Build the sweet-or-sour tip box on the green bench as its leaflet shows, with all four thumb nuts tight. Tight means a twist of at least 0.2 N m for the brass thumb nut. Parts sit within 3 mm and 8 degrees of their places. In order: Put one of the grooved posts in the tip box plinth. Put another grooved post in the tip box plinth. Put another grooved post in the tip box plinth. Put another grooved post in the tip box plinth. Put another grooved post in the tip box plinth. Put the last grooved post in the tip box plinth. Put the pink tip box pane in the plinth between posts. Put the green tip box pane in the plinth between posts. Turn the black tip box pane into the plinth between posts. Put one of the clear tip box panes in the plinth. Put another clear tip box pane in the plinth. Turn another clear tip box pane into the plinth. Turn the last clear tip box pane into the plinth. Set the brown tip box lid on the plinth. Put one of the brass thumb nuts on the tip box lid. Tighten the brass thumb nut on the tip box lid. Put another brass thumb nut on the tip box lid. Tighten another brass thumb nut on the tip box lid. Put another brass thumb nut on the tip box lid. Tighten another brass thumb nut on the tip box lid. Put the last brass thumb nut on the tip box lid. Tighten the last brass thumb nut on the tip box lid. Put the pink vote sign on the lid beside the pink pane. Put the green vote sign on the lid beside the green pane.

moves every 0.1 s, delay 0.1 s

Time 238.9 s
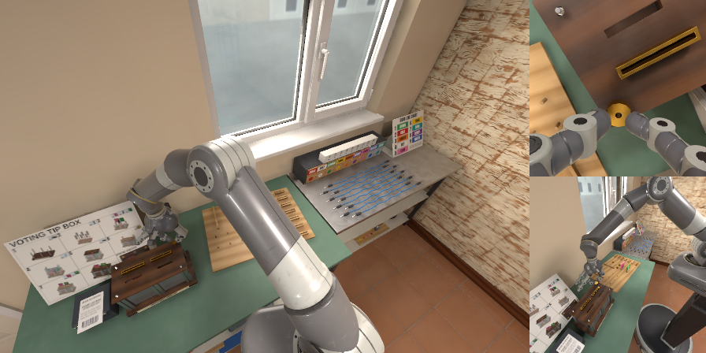C544 R408692358500600500400500496012t500482676i530625657m500517678r470625657e481565324

R500500500500448499500
R500500500500449499500
R500500500500450500500
R500500500499450500500
R500500500499449500500e510509515
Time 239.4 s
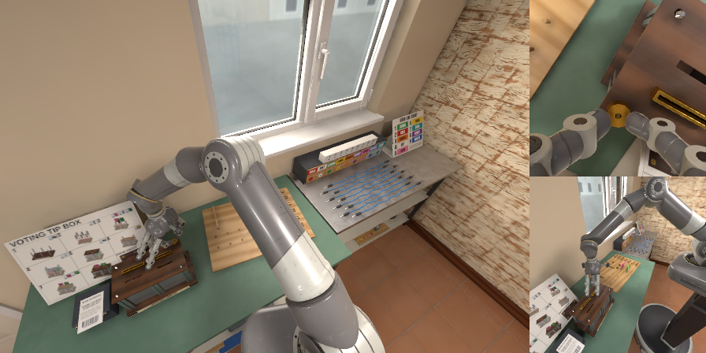C544 R408692358500600500450500413012t500482676i530625657m500517678r470625657e486568330

R500500500500449500500
R501501500500449500500e512512516
R500500499500449500500e519522526
R500500501500453500500e521528529
R500500502500473500500
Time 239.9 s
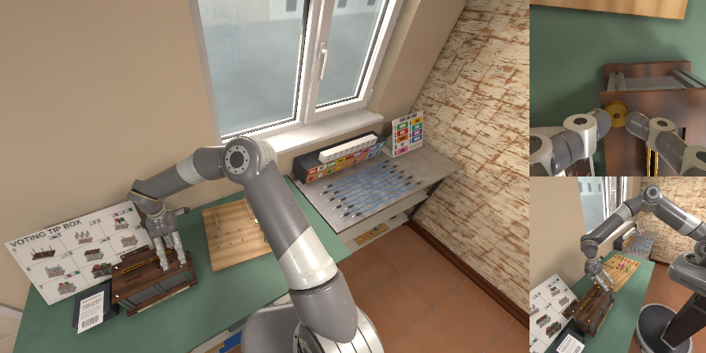C544 R408692358500600500545500411012t500482676i530625657m500517678r470625657e493576340

R500500500500492500500e504507506
hold
hold
hold
R500501499
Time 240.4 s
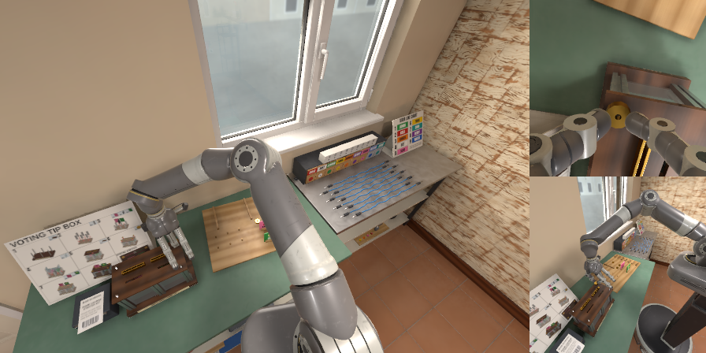C544 R408693358500600500559500419012t500482676i530625657m500517678r470625657e496581345

R500504499
R500508500500504500500
R500507500500523500500e489489488
R500506500500543500500e479474473
R500505500500551500500e477475470
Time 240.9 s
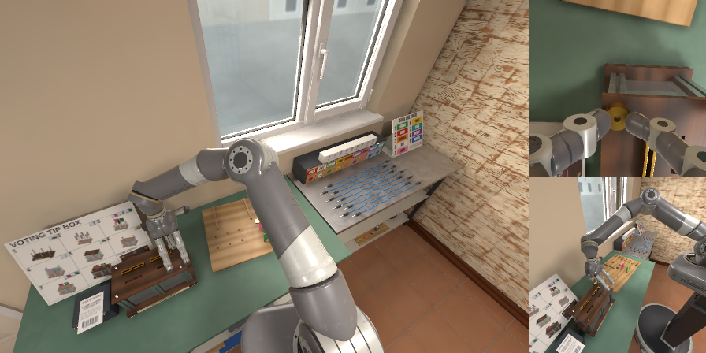C544 R408694358500600500537500407012t500482676i530625657m500517677r470625657e493579343

R500504501500552500500
R500504501500551500500m500500501
R500505501500551500500
R500505501500551500500t500499500
R500505501500551500500
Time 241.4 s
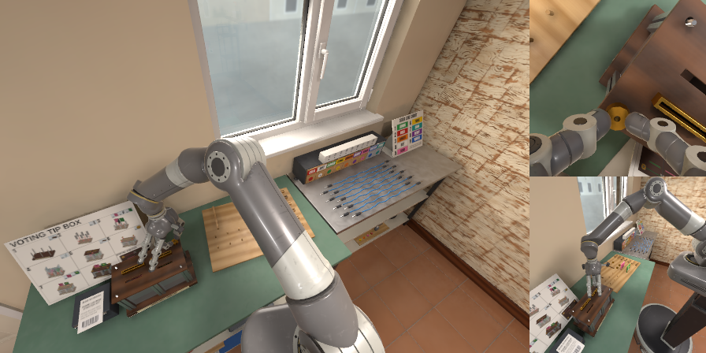C544 R408694358500600500443500418012t500481676i530625657m500517678r470625657e486570332

R501505502500552499500
R501505502500552499500
R501505502500553500500
R501505502500554500500
R502505502500554499500t500501500
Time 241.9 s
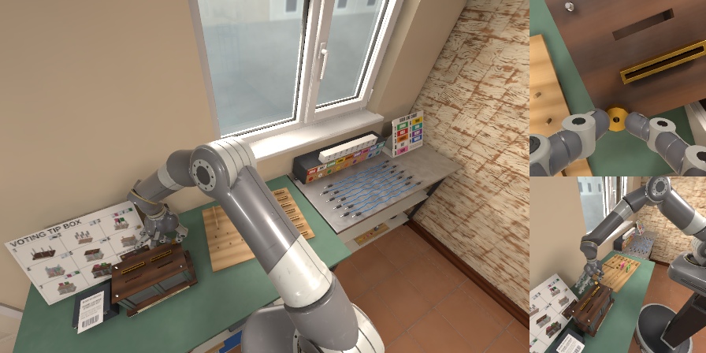C544 R408694358500600500401500515014t500480676i530625657m500517678r470625657e480567324

R501504501500554499500m500499501
R501503500500554500500
R501503499500554500500m500496500
R499503498500553500500m500495499
R498503499500553500500t500502500
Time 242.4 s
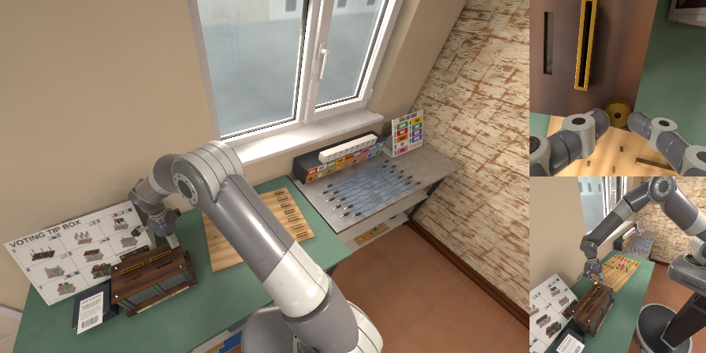C544 R408694358500600500453500588016t500480676i530625657m500520680r470625657e475565318

R500503500500554500500m500494498
R501503500501553500500t500503500m500493498
R499502499502537500500
R497500500504515499500t500504499m500493497
R498500500504503499500t500504499
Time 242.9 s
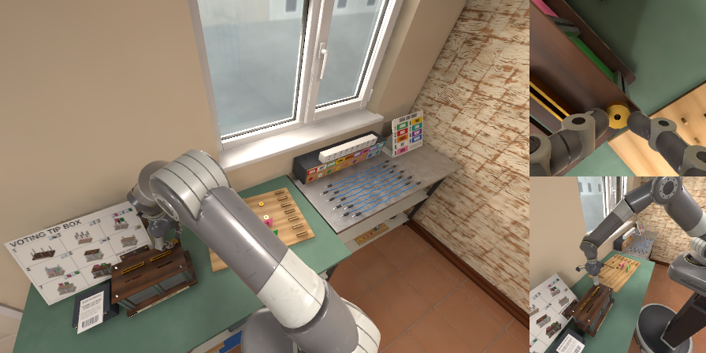C544 R408694358500600501535499594016t500480677i530625657m500519680r470625657e470564310

R499500500m500492497
Rt500504499
Rt500504499
Rm500494499
Rt500502500m500494500
Rt500501500m500495500
Rm500494500
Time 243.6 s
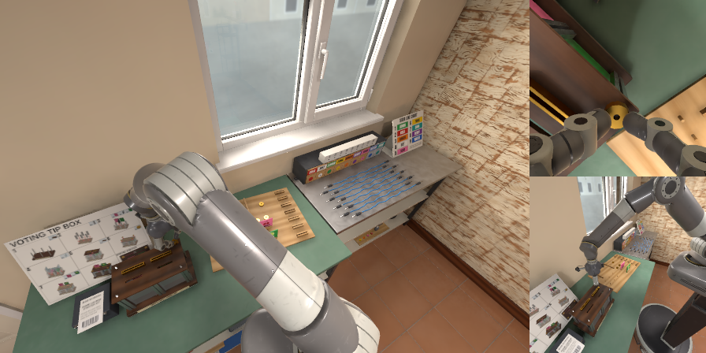C544 R408693358501600504535496594010t500481676i530625657m500515678r470625657e469564307

Rm500494499
Rt500501499m500493499
Rt500503499m500495498
Rt500512495i500497503m500482492r500498502
Rt500520491i500494505m500470484r500494505
Rt500523489i500493506m500464480r500491507
R500503498500501500500i500492506r500492507
R500505498500511499500i500492506r500492506
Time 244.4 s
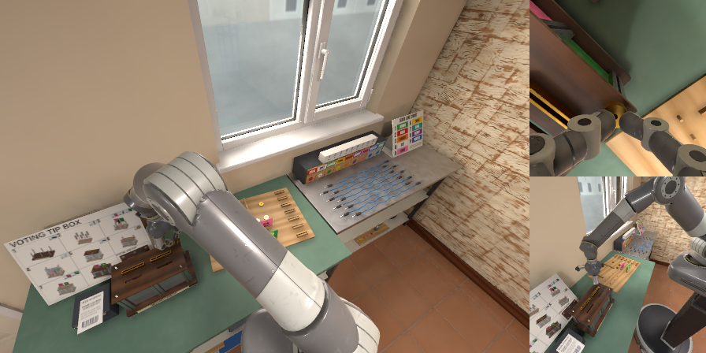C544 R408693358501600504535495593002t500486675i530619662m500511678r470618663e469563307

R499508498499524499500i500492506r500492506
R499509498499532500500i500492505r500492505
R499509498500534500500i500492505r500492505
R499509498500534500500i500492505r500493504
R499509499499535500500i500492505r500493504
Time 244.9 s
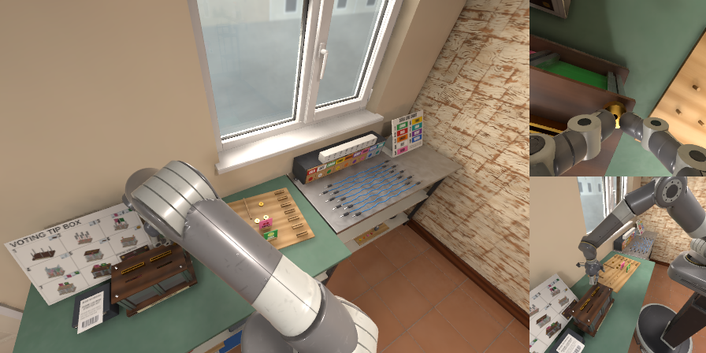C544 R408693358503600504576495565002t500486675i530607670m500511678r470606671e465565304

R498509499499535500500i500492504r500494503
R498509499500535500500i500492504r500495503
R498509499500525500500
Ri500496502r500496501
R498509500r500499500
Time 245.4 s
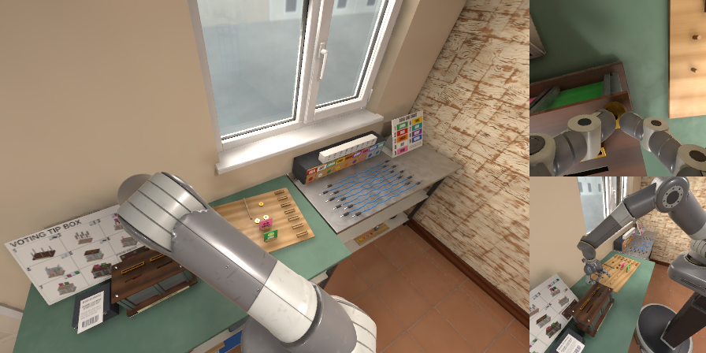C544 R408693358504600501598495518002t500486675i530596676m500512678r470599675e461567300

Rr500499500
R498509500500503500500r500498501
R498509500500512500500
R498509500499524500500
R498509499499522501500
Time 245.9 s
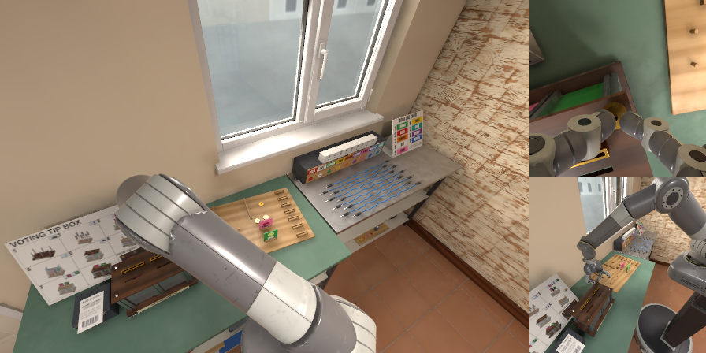C544 R408693359505600501600495507003t500486675i530595676m500512678r470596676e460568300

R498509498500511501500
hold
R498509498
Rm500464479
Rt500516492i500504498m500471483r500504498
Rt500501498i500516491m500491494r500517491
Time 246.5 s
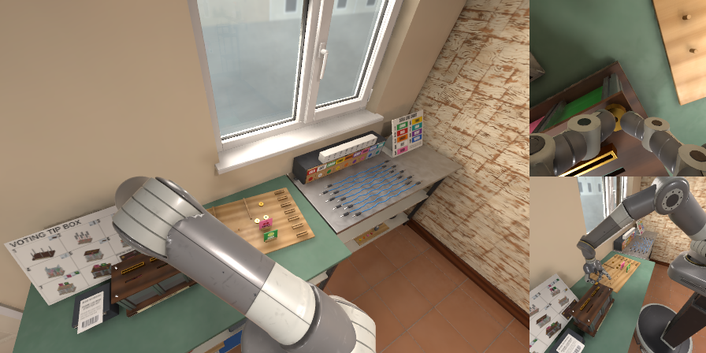C544 R408693359504600500600496493004t500486675i530595676m500513679r470595676e460569298

Rt500486501i500522486m500512499r500521488
Rt500482502i500524484m500516500r500519488
Rt500479503i500517488m500519501r500512491
Rt500476505m500512501r500509493
Rt500480503m500503500
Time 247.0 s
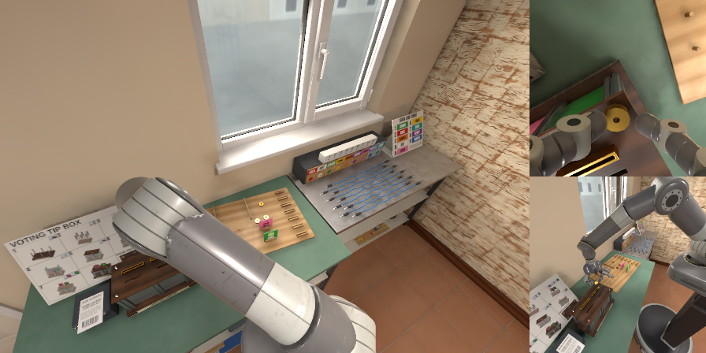C544 R408695358504600500600496492032t500473675i530623658m500529678r470619662e460569298

R500499501t500496501r500505496
R501492500r500503497
R501482501t500505499
R502480501t500504499r500502498
R504484501
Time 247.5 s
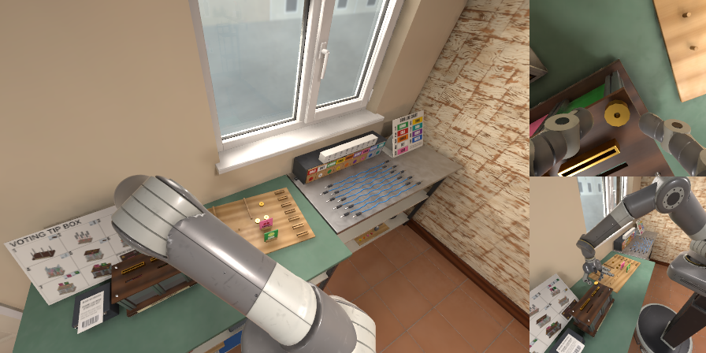C544 R408690358504600500600496492041t500466676i530625657m500530678r470622660e461567298

R510493505500498499500t500502500r500504496
R519502511500495499500
R530508517500490500500
R539512521499485501500e519491522
R545515524499480501500r500503497
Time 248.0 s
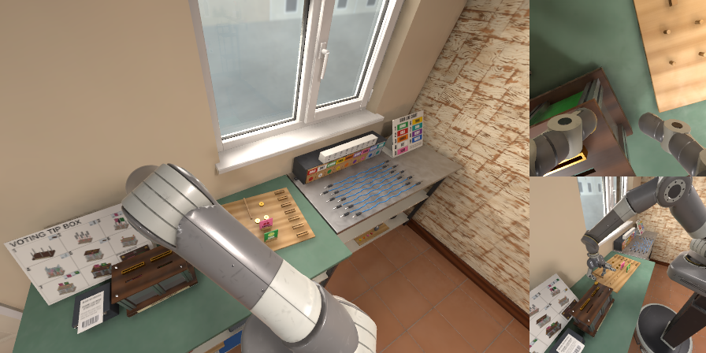C544 R421691365504600500600496507039t500468676i530625657m500530678r470622660e468562303

R548516527500476501500
R550517528500473501500r500503497
R551518527500472501500
R551518528499472501500
R550518528499471501500r500503497
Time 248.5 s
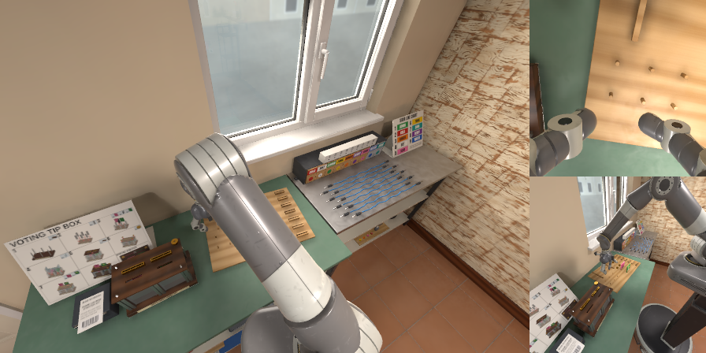C544 R449701380502600501583498556039t500468676i530625657m500530678r470621660e482561320

R550518529500471501500
R549519529500472500500
R548519530499473500500r500503497
R548519530499475501500
R545519528500479501500r500503497
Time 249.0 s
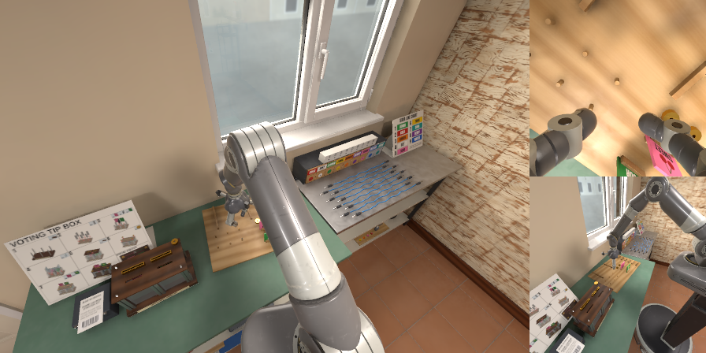C544 R477711396500600500542500591039t500468676i530625657m500530678r470619662e501566338

R540517525500483500500r500503497
R531515520500488500500r500503497
R522513515500494500500r500503497
R513512509
R506512503
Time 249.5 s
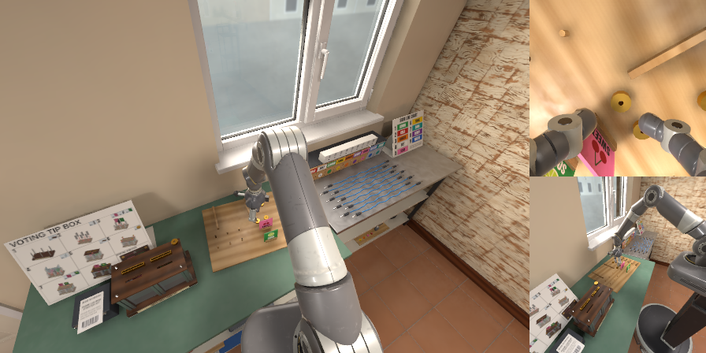C544 R491719406500600499523501597038t500468676i530625657m500530678r470616664e511573346

R501508500501500500500
R500503500r500506495
hold
hold
R500507500r500505496
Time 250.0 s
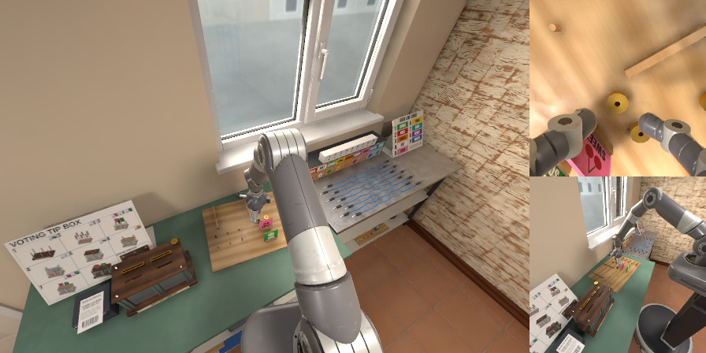C544 R492722407500600500523500597038t500468676i530625657m500530678r470618663e511576348

R500514500r500505496
R500519500r500505496
R500519500r500504496
R500516500
R500512500r500503497
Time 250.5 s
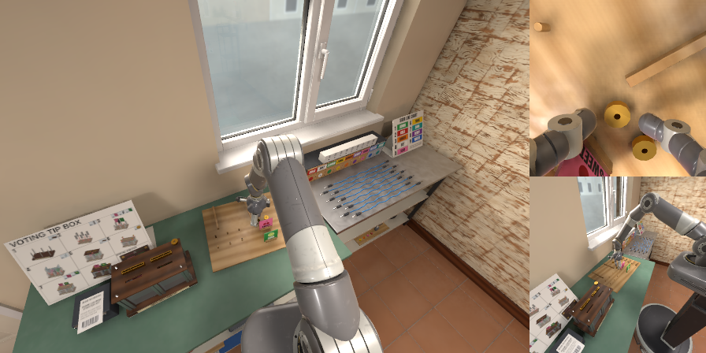C544 R492731407500600500523500597038t500468676i530625657m500530678r470622660e510582351

hold
R500502500r500503497
Rr500504496
hold
R500501500t500504500m500496500r500504497
Rt500512500m500489500
Rt500505500m500496500
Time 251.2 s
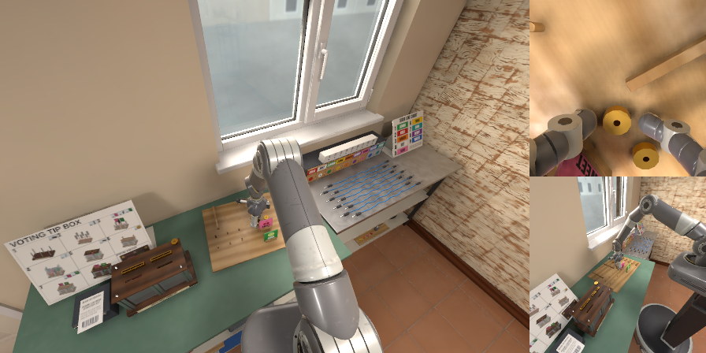C544 R492732407500600500523500597038t500468676i530625657m500529678r470622660e510583351

Rt500510497i500498501m500487496r500499501
Rt500518493i500495505m500474489r500493506
Rt500524490i500492506m500465484
R501499500i500492506m500468485r500492506
R500493500i500492506r500492506
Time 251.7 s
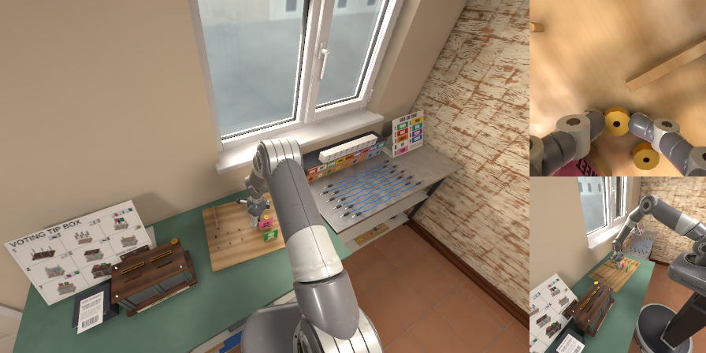C544 R492733407500600500523500597020t500476675i530620661m500519676r470619662e510584351

R500487500i500492505r500492506
R500483500i500492505r500492505
R500483500i500492505r500492505
R500489500i500492505r500493504
Ri500492505r500492504
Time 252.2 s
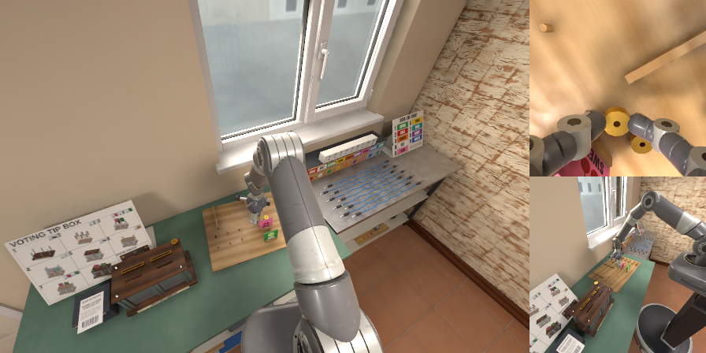C544 R492726407500600501523500597019t500477675i530608669m500519676r470607670e511578349

Ri500492504r500493504
Ri500492504r500494503
R500498500i500494503r500495502
R500489500500497500500
R497477500500493500500r500497501
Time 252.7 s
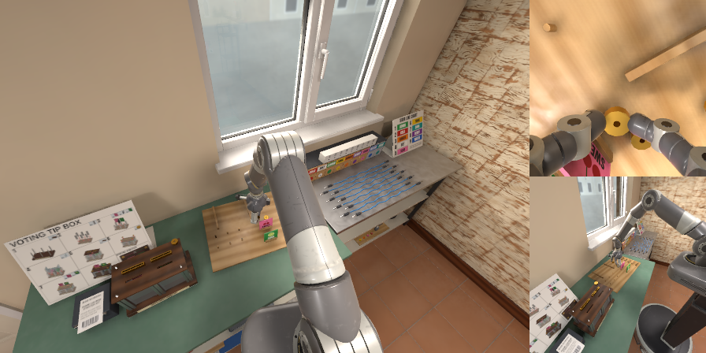C544 R492724406500600500522500597019t500477675i530596676m500519676r470597675e511576348

R489467497500488500500
R479461494500482500500e503476486
R469460490499476500500
R462461489499472500500
R458465488500471500500
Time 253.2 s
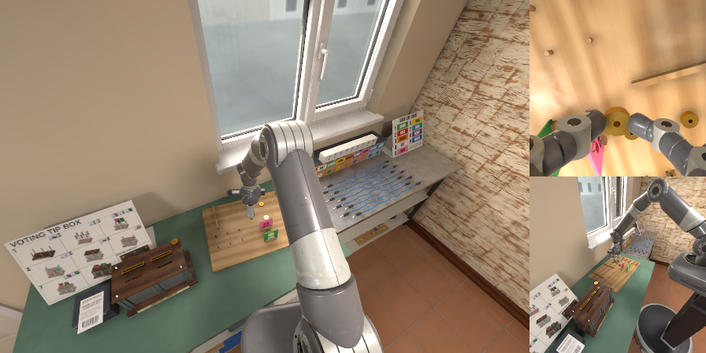C544 R483707404500600501494499600019t500477675i530595676m500519676r470595676e512566342

R458469488500471499500
R459473488500470499500
R459477487499470500500
R460481484499471500500
R461484483500471500500
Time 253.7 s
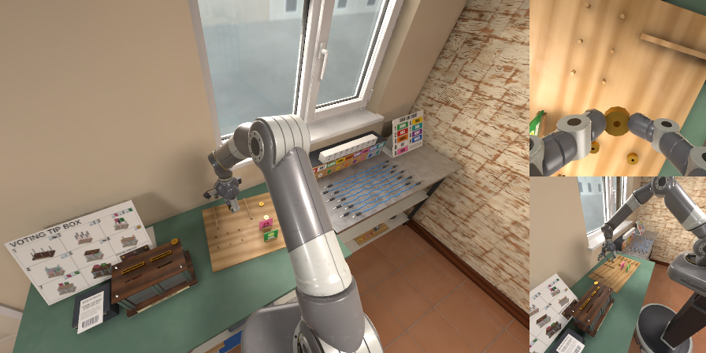C544 R458689396500600500436500577019t500477675i530595676m500519676r470595676e506560334

R461487481500470501500
R462489481500470501500
R463491480500471500500
R463493479500471500500
R463495478500471500500
